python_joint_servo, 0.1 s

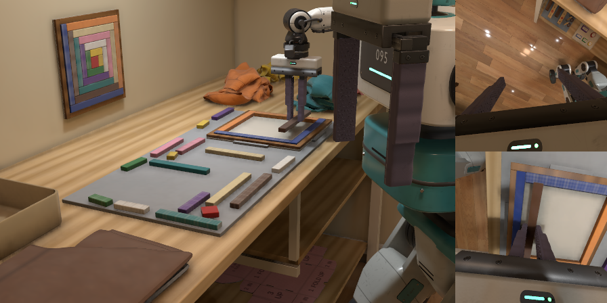R joints 80 133 -81 133 -84 87 -52, 156 -499 61, 0 0 -100, 79 -61 0, 20. L joints -4 125 21 89 126 -104 11, 369 450 301, 0 0 -100, 0 -100 0, 128. Torso joints 272. Base. Camera 620 998 507, -17 -93 -33, -98 19 -2
right.servo_j([1.398, 2.321, -1.407, 2.322, -1.459, 1.521, -0.902])
right.gripper.move(0.020)
left.servo_j([-0.078, 2.182, 0.371, 1.551, 2.195, -1.807, 0.199])
left.gripper.move(0.128)
torso.move(0.272)
base.move(0.000, 0.000, 0.000)

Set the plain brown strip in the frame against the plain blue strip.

right.servo_j([1.383, 2.302, -1.430, 2.325, -1.490, 1.504, -0.881])
right.gripper.move(0.011)
left.servo_j([-0.080, 2.183, 0.372, 1.550, 2.195, -1.807, 0.199])
